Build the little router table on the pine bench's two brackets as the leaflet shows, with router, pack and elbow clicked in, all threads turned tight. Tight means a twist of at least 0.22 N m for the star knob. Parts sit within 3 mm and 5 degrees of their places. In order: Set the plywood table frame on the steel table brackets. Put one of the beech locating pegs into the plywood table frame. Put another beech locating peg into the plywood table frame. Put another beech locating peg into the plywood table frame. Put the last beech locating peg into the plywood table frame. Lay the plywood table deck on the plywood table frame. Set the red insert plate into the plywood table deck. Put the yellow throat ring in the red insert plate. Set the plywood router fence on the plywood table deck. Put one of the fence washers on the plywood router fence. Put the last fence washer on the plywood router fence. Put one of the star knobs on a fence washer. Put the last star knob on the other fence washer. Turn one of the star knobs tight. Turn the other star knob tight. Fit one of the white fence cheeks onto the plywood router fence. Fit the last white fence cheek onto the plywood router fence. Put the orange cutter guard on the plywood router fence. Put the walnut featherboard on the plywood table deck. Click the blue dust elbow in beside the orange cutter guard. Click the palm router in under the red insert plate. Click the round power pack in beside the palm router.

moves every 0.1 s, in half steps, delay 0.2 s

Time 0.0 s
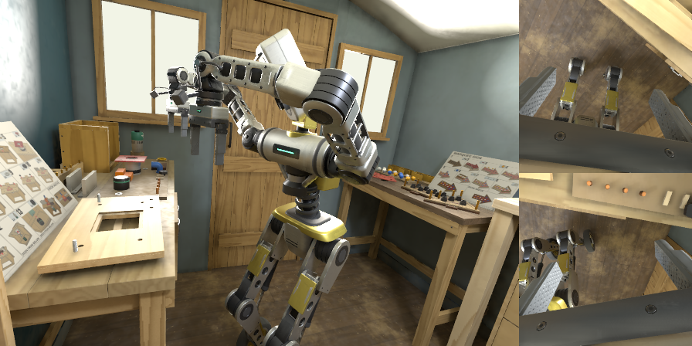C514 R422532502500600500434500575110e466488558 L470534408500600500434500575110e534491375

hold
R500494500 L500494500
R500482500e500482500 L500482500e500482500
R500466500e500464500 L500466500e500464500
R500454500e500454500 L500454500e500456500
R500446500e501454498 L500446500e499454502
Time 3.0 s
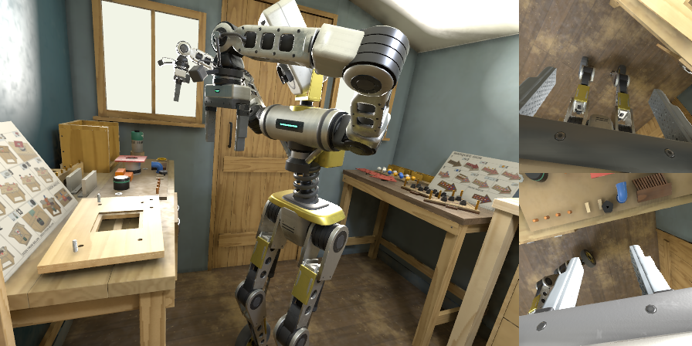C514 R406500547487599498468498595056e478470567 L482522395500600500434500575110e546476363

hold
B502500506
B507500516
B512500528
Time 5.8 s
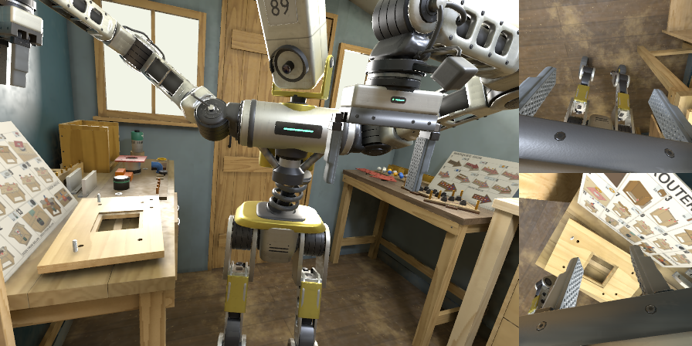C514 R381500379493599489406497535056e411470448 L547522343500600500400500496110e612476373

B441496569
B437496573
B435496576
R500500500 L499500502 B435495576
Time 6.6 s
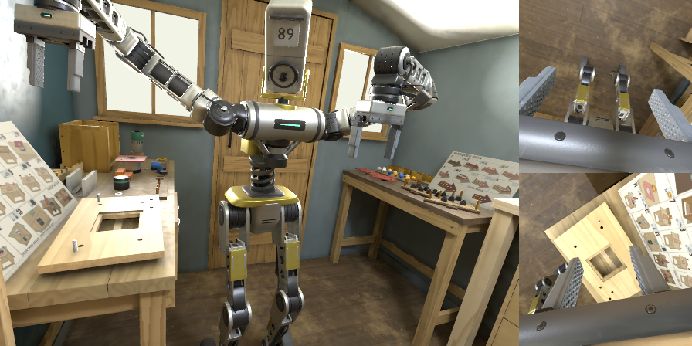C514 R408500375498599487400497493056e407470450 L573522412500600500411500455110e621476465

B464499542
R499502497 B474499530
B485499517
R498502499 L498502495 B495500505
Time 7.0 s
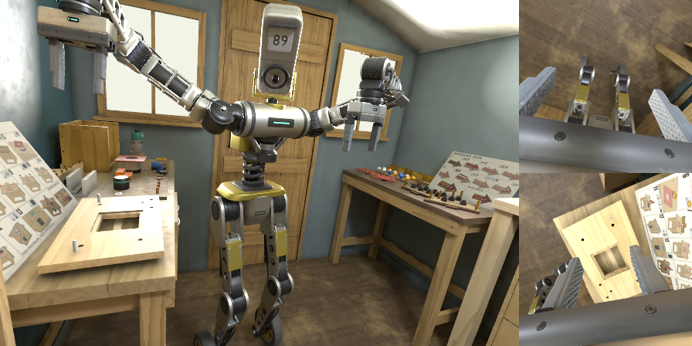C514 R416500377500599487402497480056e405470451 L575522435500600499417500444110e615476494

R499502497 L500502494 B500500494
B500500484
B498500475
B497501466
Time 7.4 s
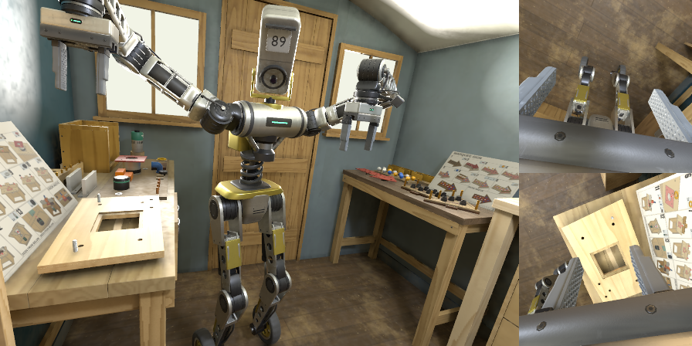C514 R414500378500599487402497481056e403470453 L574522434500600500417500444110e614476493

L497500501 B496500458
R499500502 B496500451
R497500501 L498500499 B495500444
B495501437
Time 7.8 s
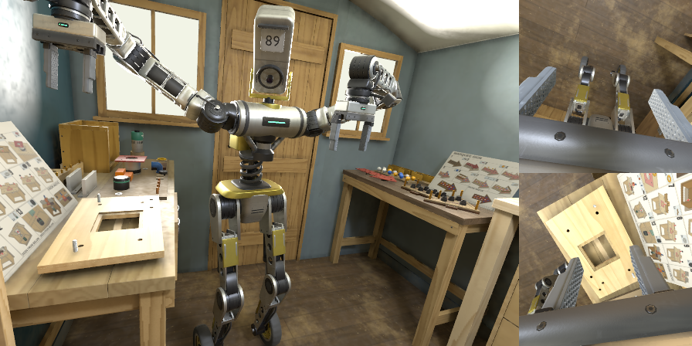C514 R398500392498599487400497493056e397470467 L563522427500600500411500455110e611476481

B494500432
R499500502 L498500499 B494500427
B494500423
R497500501500502500500 B494501420
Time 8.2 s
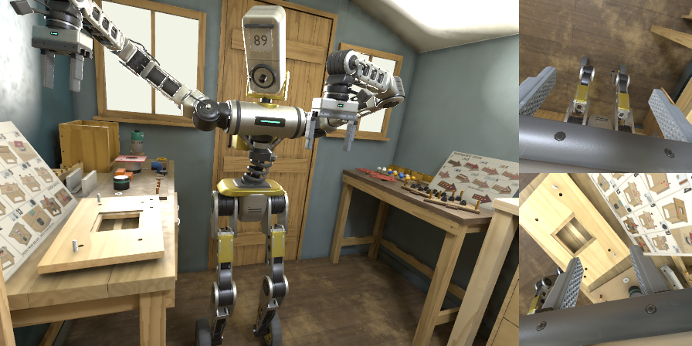C514 R375500418496599487401497513056e389470492 L544522419500600500404500474110e602476462

B494501419
B493501418
B493500419
B494500420
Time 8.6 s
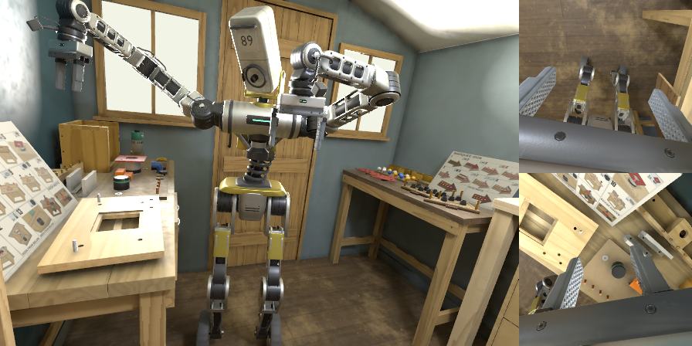C514 R356500455493599489407497538056e388470523 L520522415500600500400500498110e586476442

B494500422
B494501426
B494501430
B495500435
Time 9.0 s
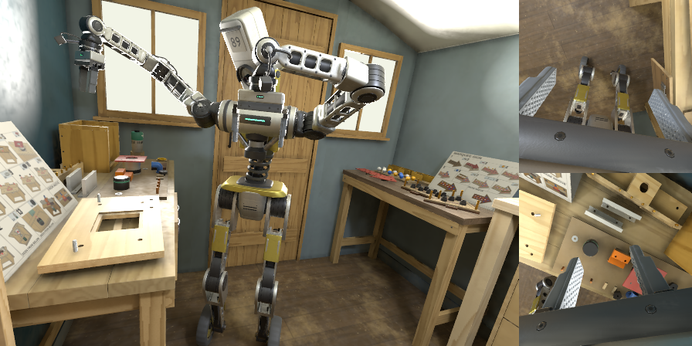C514 R346500494490599491419498558056e393470552 L496522416500600500402500521110e567476428

R501500498 B496500442
L501500498 B496500449
B496500456
R503498499 B497500464
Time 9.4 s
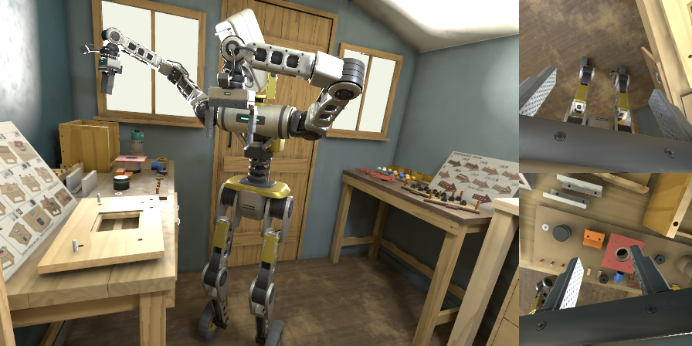C514 R345500524489599493431498572056e402470573 L479522421500600500408500539110e551476419

R501500498 B498500473
B499500481
L503500499 B499500490
R501500498500498500500
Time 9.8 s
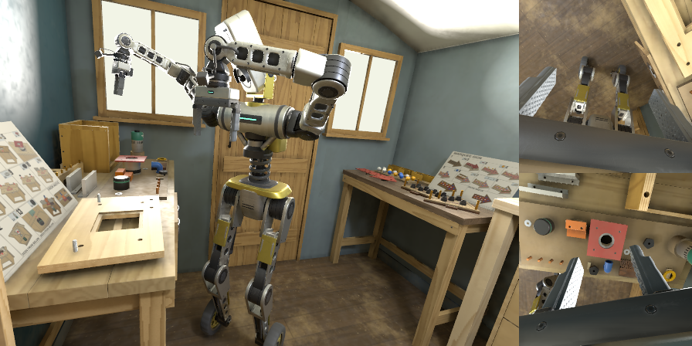C514 R346500539488599494437497578056e407470583 L471522424500600500412500547110e542476416

hold
hold
hold
hold
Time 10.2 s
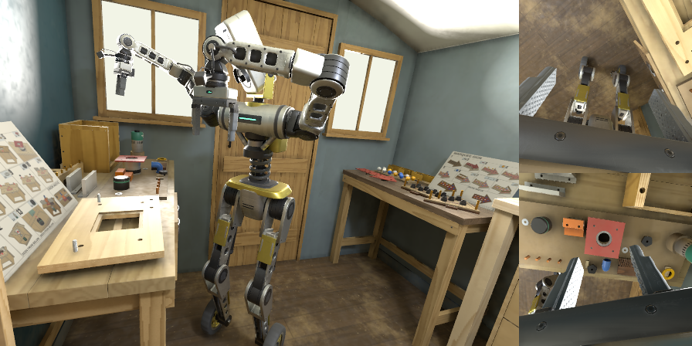C514 R347500539488599494437497578056e407470584 L471522424500600500412500547110e542476416

R475518492483500507500
R447538482465502516500
R424552474451504519500
R414556466443504518500
R414554456442504516500
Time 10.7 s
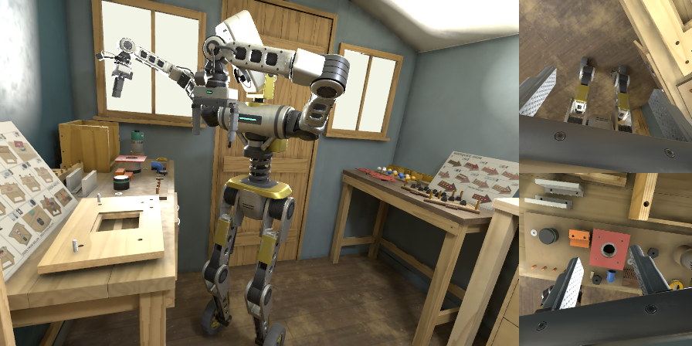C514 R339505537481595477438506578056e405480588 L471522424500600500412500547110e542476416

R417550446445502513500
R422542433454498505500
R428534427464496500500
R437524436489496494500
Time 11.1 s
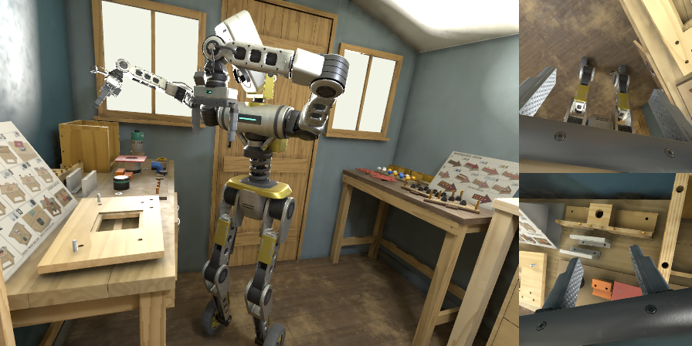C514 R321517527471576441437531571056e397496588 L471522424500600500412500547110e542476416

R445516451511496491500
R453520484528504486500
R460528531543518485500e448544398
R468528569551528486500e466516421 Le500500500
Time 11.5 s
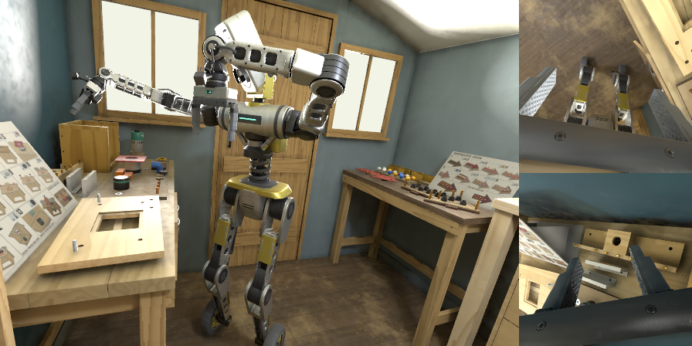C514 R308521514477575437436537568056e383506569 L471522424500600500412500547110e542476416

R475524591554536489500e482496447
R480520595551538492500e490490467
R486516584542532495500
R489510562528522499500
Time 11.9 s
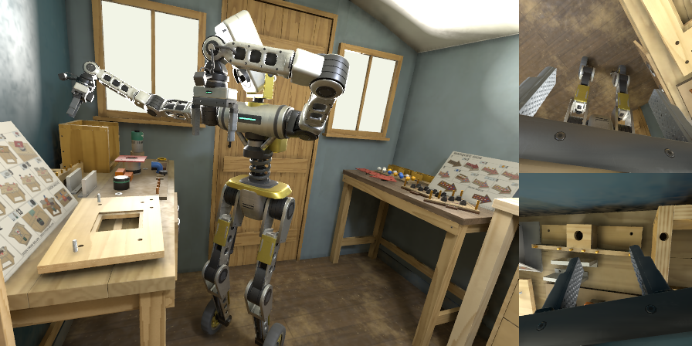C514 R301527528476593473456515588056e377507557 L471522424500600500412500547110e542476416

R495504532513512500500
R499502510504504499500
R501500503
hold
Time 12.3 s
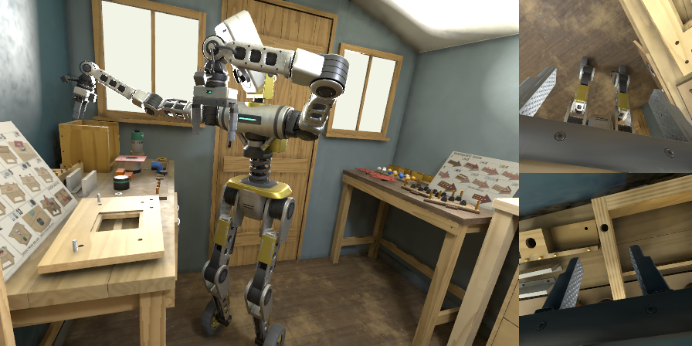C514 R300529538475597491468500595056e377507556 L471522424500600500412500547110e542476416

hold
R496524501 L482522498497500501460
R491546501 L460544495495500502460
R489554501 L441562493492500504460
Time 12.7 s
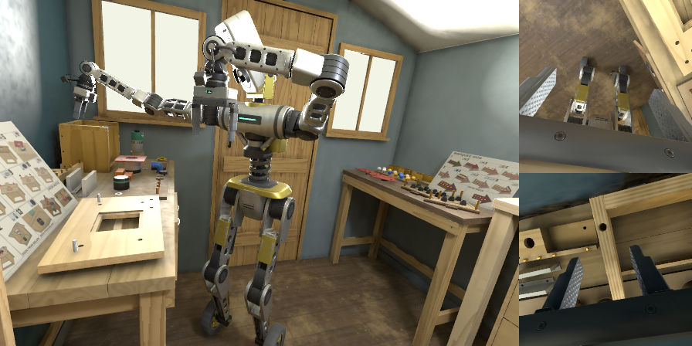C514 R300529538475597492468500595056e377507556 L471522424500600500412500547107e541477416

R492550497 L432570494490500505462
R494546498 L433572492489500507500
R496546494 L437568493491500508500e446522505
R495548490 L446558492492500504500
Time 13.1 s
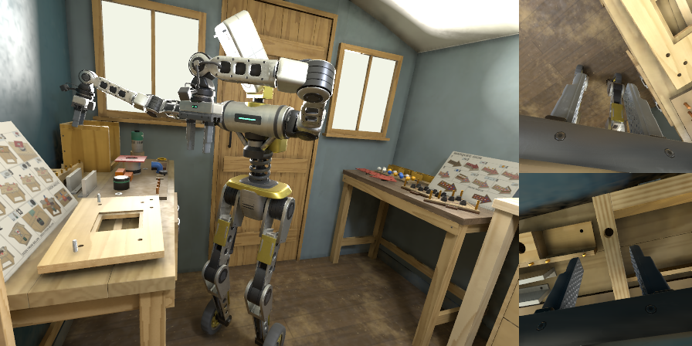C514 R298541540475597493469499595057e378510560 L458536423497600494412500547032e529483416

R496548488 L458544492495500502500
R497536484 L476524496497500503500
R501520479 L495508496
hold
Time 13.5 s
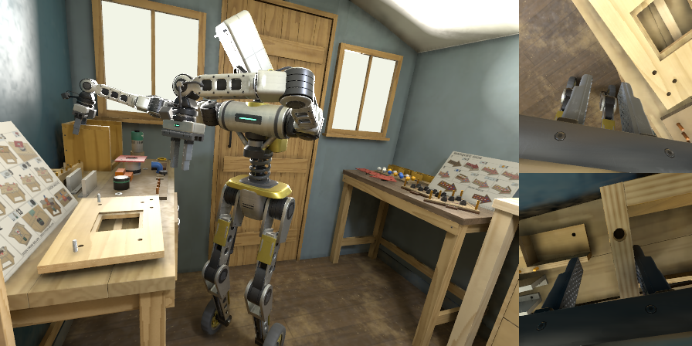C514 R297549541474596494470498595058e379510562 L448547422494599489412500547032e521486417

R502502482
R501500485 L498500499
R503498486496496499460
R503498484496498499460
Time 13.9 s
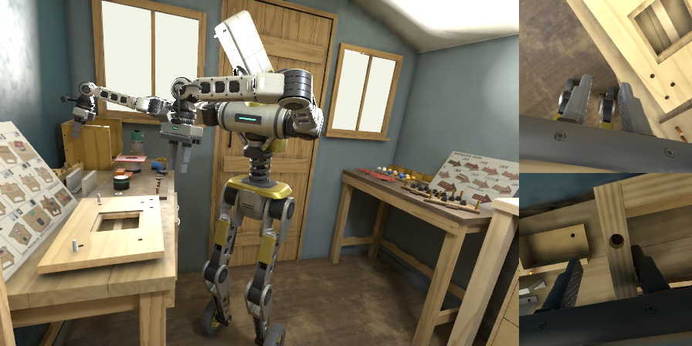C514 R296550540475597494470498595057e379511561 L447547422494599489412500547032e522486417

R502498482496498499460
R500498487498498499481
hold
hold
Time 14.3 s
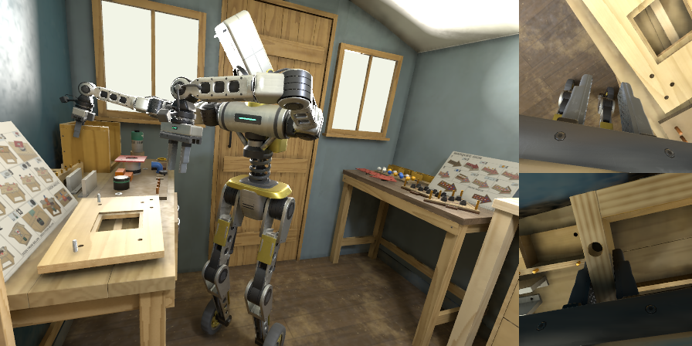C514 R297551539476597492470500595018e379511560 L447547422494599489412500547032e522486417

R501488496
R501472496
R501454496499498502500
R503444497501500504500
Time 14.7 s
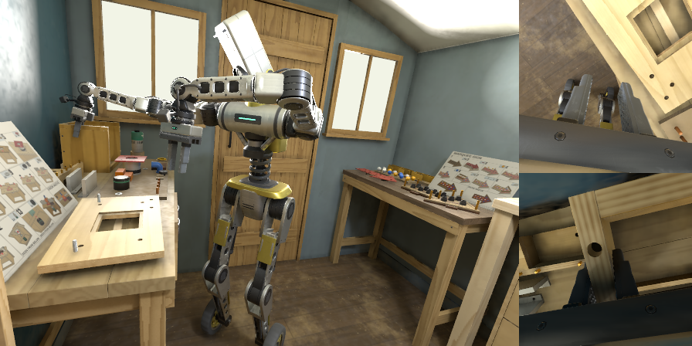C514 R297549538477597491469502595018e378511560 L447547422494599489412500547032e522486417

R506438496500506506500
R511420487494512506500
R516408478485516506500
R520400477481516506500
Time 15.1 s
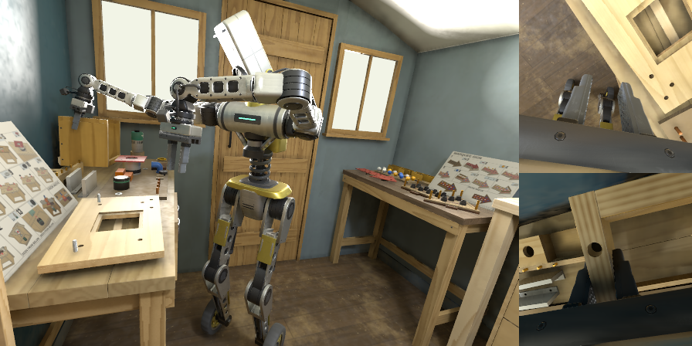C514 R298538536477596483474511596018e378509558 L447547422494599489412500547032e522486417

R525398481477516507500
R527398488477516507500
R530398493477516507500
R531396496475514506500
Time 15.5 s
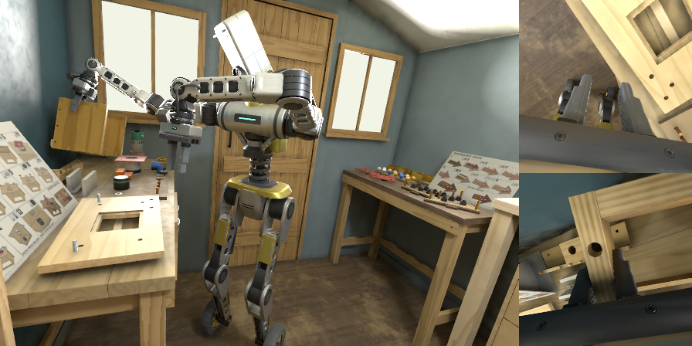C514 R302518532472590466488532594018e378506560 L447547422494599489412500547032e522486417

R534398501474514508500
R537402504472514507500
R538404511471512509500
R539408516471510509500
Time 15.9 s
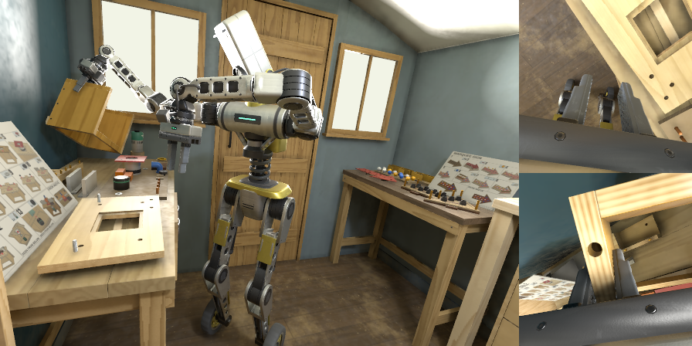C514 R308497531464578449498554584018e379505562 L447547422494599489412500547032e522486417

R540412520469508510500
R541416522469508510500
R542418525469508510500
R543422528469508510500
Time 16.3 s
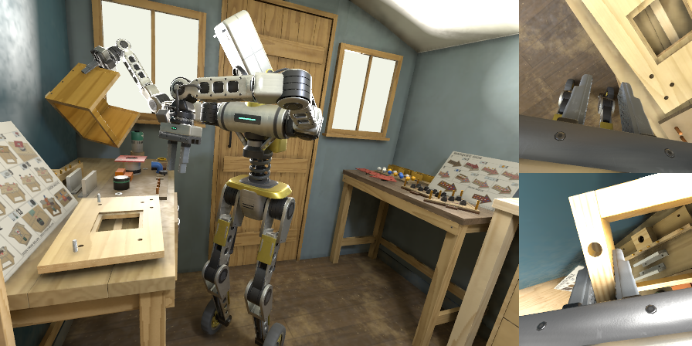C514 R316479535456561434501573568018e381504567 L447547422494599489412500547032e522486417

R543424528466506514500e527510551
R542428531466506514500e534514556
R543432534466504514500e531516546
R546436533466504514500e525522538
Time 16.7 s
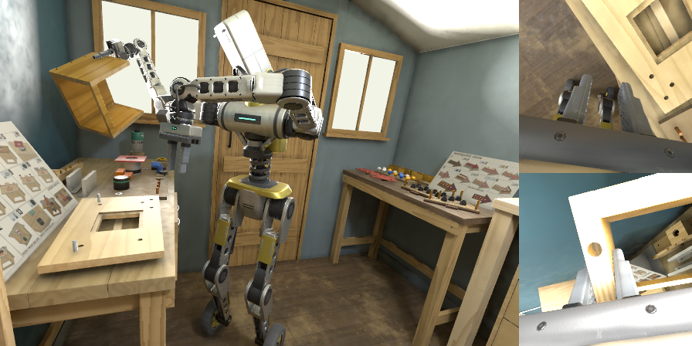C514 R324464541448540424499588547018e386506576 L447547422494599489412500547032e522486417

R545436530464502517500e524526536
R544438532464502519500e525530532 Le500500500
R545438535463502521500e521528524
R546440533465502522500
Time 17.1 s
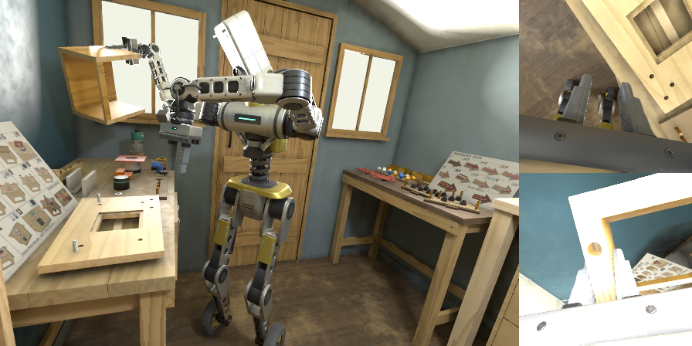C514 R333452548444515418491597524018e392510584 L447547422494599489412500547032e522486417

R547440529464500524500
R548442525464498526500
R552440522465498528500
R555440519466498531500
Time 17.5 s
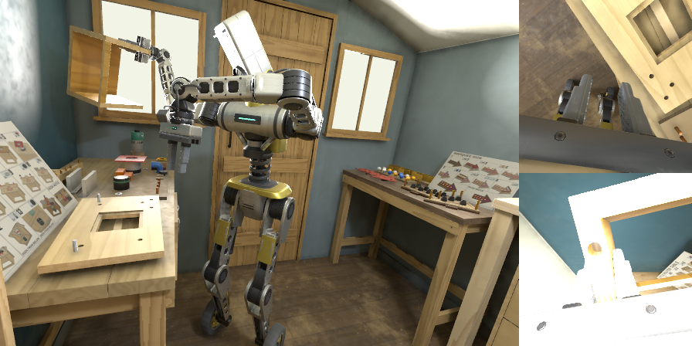C514 R344441555444485418476597498018e396516587 L447547422494599489412500547032e522486417

R559438512467498533500
R564438503471496536500
R568438492474494538500
R573438478476492540500
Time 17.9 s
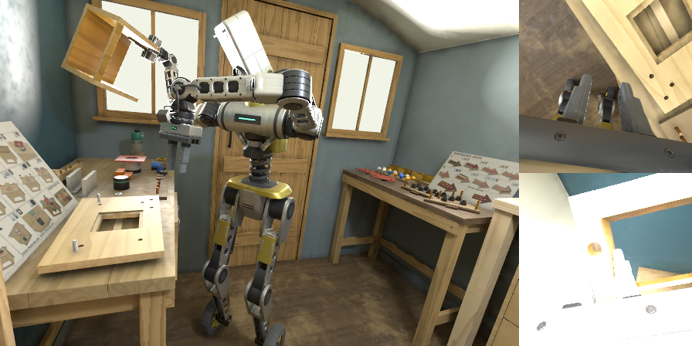C514 R355432557451463421459590484018e397522588 L447547422494599489412500547032e522486417

R579440461481490542500
R582442446488488542500
R581448430495488540500
R578456421498486537500
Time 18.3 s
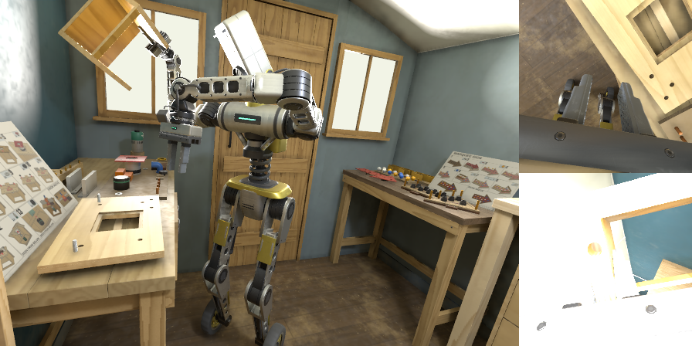C514 R370422549468447421440576474018e395522585 L447547422494599489412500547032e522486417

R574466413503486535500e478482478
R570474408507486530500e478478478
R566482406509486529500e480474478
R563490403512486527500e479472476
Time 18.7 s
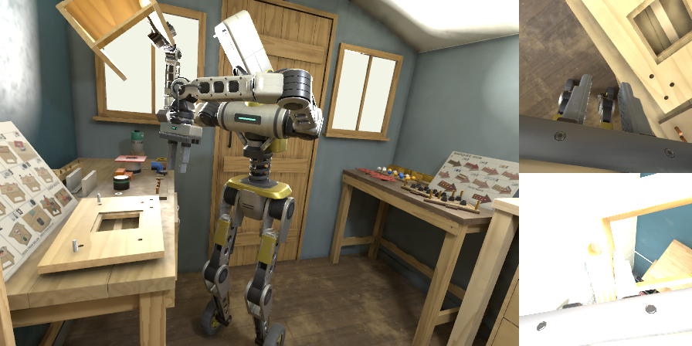C514 R385417530488451414429565473018e390516580 L447547422494599489412500547032e522486417

R561500402515486524500e480472472
R556508403516488522500e483472471
R552516404518488521500
R550524405519488519500
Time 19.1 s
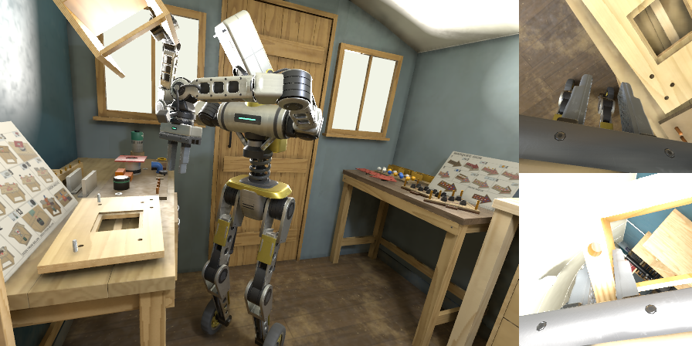C514 R398419508503468405424561477018e384507573 L447547422494599489412500547032e522486417

R538520426514492515500
R520504467501496511500
hold
hold
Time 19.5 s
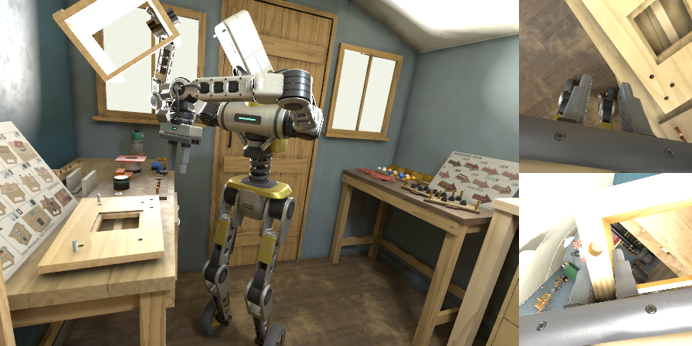C514 R405425492512486402422560482019e381500566 L447547421494599489412500547032e522486417

hold
hold
R506488500
R506486502484500509500
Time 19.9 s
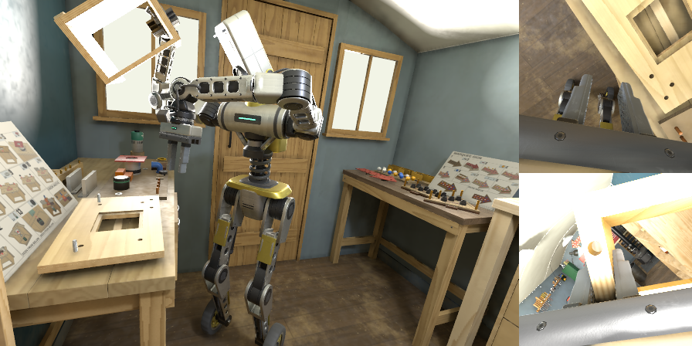C514 R405425493511485402422560482018e381501566 L447547422494599489412500547032e522486417

R508484503 L504498499
hold
R506486502
R504488501489498507500
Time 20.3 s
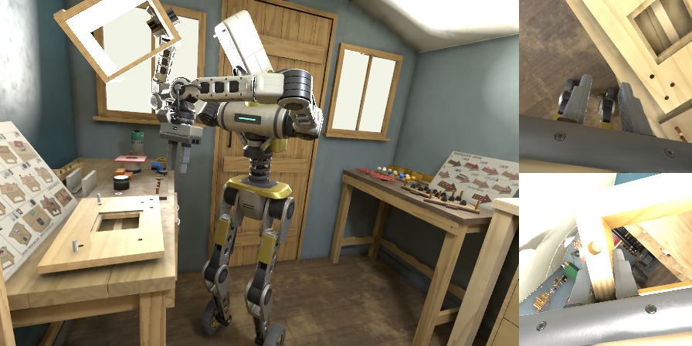C514 R405424493511483402421559481018e381501566 L448547421494599489412500547032e522486417

R504488501487498508500
R509498486492498510500
R524520453506496513500
R535540423521494513500e492472468
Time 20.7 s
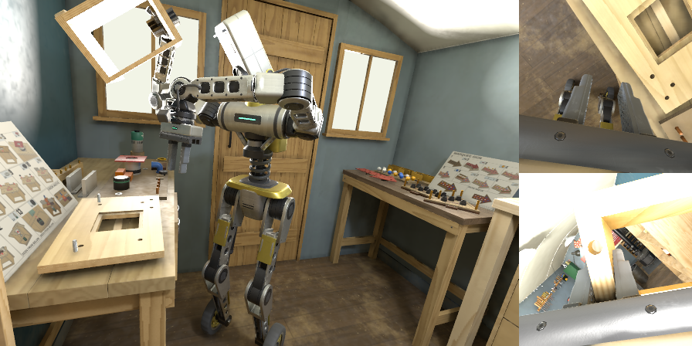C514 R405425492512484402421558481018e381501566 L447547421494599489412500547032e522486417

R538552414527494514500e491470463
R530556424525494515500e495472465
R522562436525498515500e495478465
R516564442525500513500e497478465
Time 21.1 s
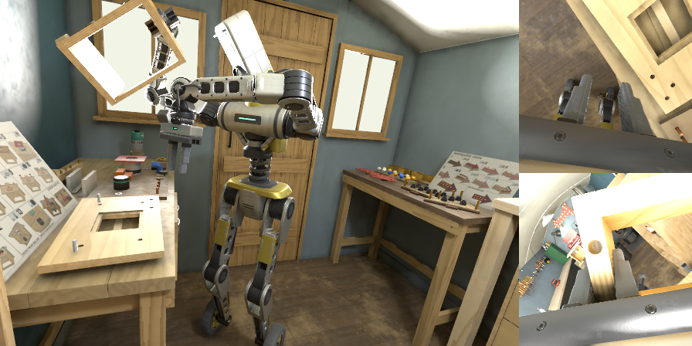C514 R412437475516509402418557492018e379494558 L448547421494599489412500547032e522486417

R512568445528502512500e497480465
R510570453528502512500e500480468
R503572461527504514500e500484468
R496570469529506514500e501484466
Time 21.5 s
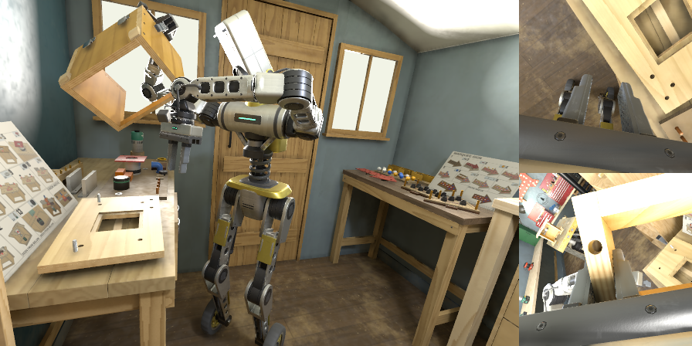C514 R414454462515536408416554507018e378490550 L448547421494599489412500547032e522486417

R494572475530506512500e503484467
R490572480530508512500e503486473
R486572485532510513500e501490473
R483570494533510514500e502490471
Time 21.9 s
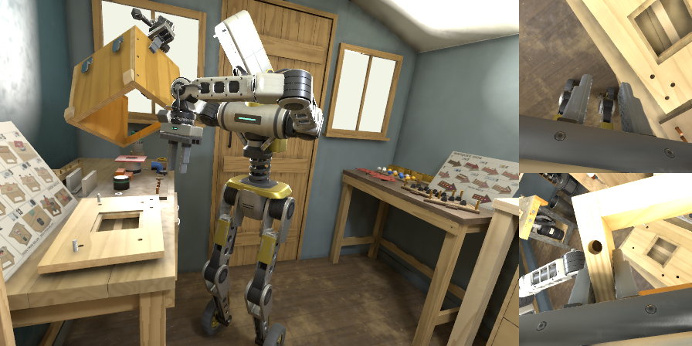C514 R413471456509559419415546525018e378488544 L448547421494599489412500547032e522486417

R481568500533512514500e502490475
R477564505532512513500e503490480
R473564510533514514500e503492480
R471562516533514514500e504492476
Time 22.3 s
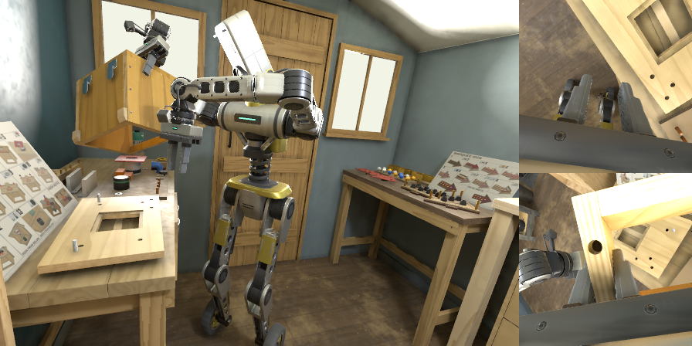C514 R409487454500577437416534543018e378487539 L448547421494599489412500547032e522486417

R470558519535514514500e503492478
R468552525535516514500e503492480
R468548531535516514500e503494480
R470542532533516515500e502494482
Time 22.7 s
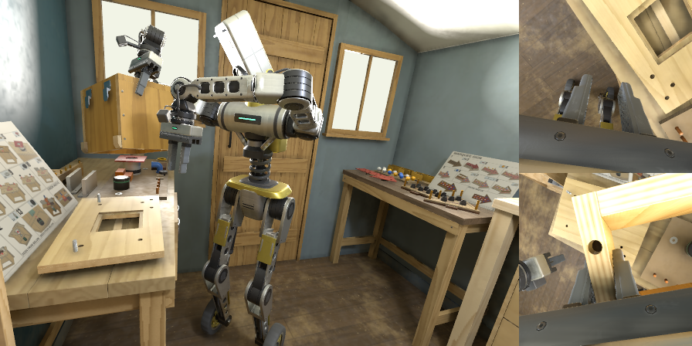C514 R402502458490590458421519559018e378488536 L447547421494599489412500547032e522486417

R476532528529512514500e502494482
R482520521523508512500e504492482
R492506512514504509500e505490487
Re503488484
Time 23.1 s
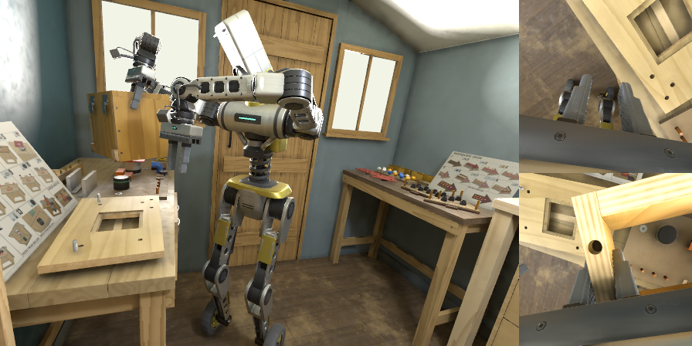C514 R396511463483595475427505568018e377489535 L447547421494599489412500547032e522486417

hold
R501490504514500509500
R501492504516500510500
R501492504514500509500
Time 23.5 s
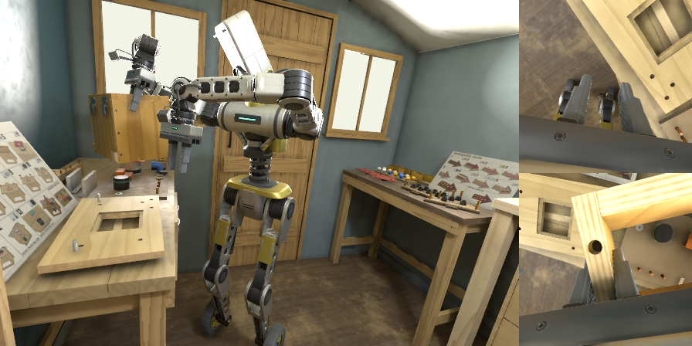C514 R396511463483596477427504568018e377489535 L447547421494599489412500547032e522486417

R501492504512500508500
R501492504
hold
B500500498
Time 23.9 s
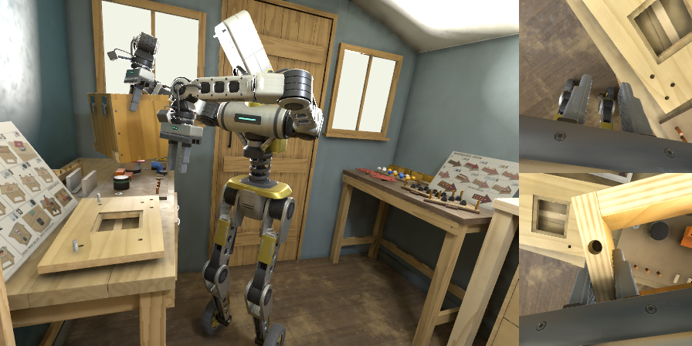C514 R396511463483596479427502569018e378488534 L447547421494599489412500547032e522486417

B502500488
B504500473
R498492506 L497500501 B506500457
R497492508 B507500445
R499490508 L499500504500502500500 B509499436
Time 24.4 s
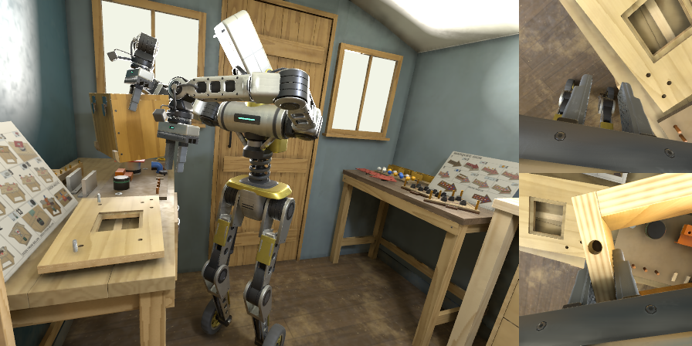C514 R393511468482596480431502572018e378488542 L442547424493599489414500552032e514486414

R502490507509500510500 L501498503 B510499431
B510499430
R501490504512502508500 B509500433
R503490503514502507500 B508500440
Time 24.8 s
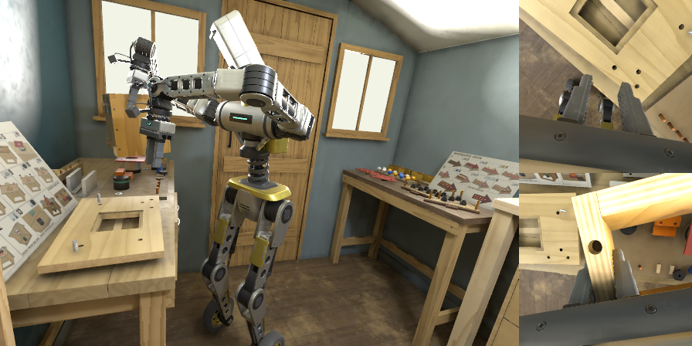C514 R382511488478596484446502584018e383488564 L421547435491599491427500568032e490486411

B507500451
B505499465
R502490505 L503500497 B502500480
R503490503513502505500 B497500493
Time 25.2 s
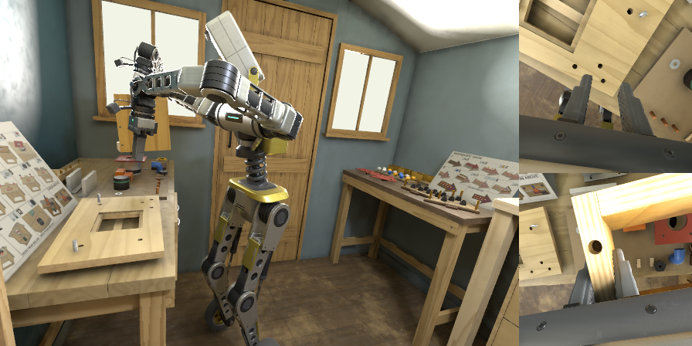C514 R377511506475596488461502592018e389488579 L406547447490599492439500579032e472486412

B486500497
B471500495
B457500490
B448501488
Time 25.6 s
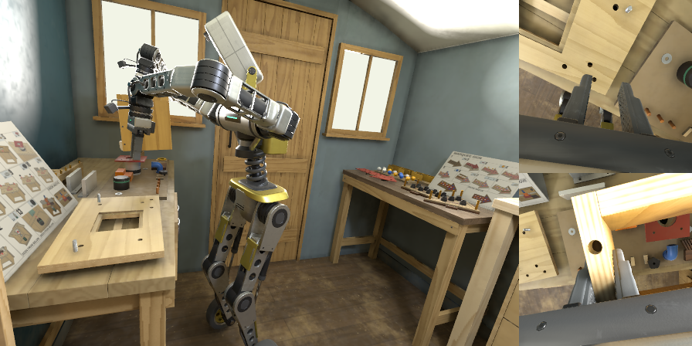C514 R379511510475596489464501593018e395488584 L407548451490599493441500581032e474486416

B444501487
B446501488
B454500489
L501500498500498500500 B466500492
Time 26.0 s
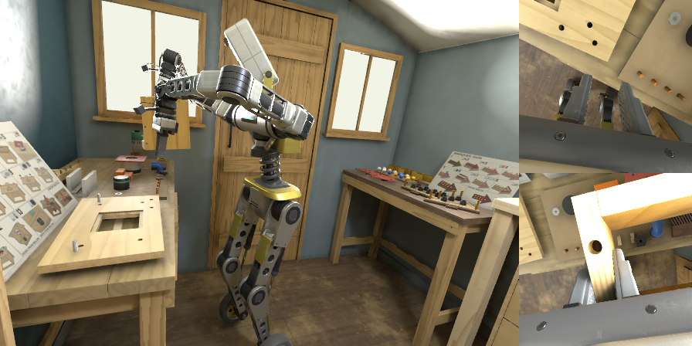C514 R398511528475596489467502594018e417488601 L424547468489599493444500583032e490486430

B482500496
R498494499516502503500
hold
hold
